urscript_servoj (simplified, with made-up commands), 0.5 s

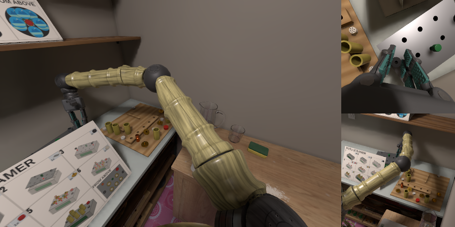R joints 108 14 68 65 -48 -94 -120, 837 20 138, -36 8 -93, 26 97 -2, 24. Torso joints 533. Base. Camera 121 -53 570, 66 -50 -56, -60 -80 0
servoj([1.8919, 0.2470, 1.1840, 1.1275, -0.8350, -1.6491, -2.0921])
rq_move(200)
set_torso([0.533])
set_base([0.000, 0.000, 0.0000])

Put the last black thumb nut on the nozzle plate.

servoj([1.8779, 0.2477, 1.1836, 1.1307, -0.8480, -1.6386, -2.0943])
rq_move(254)
set_base([0.000, 0.000, 0.0002])
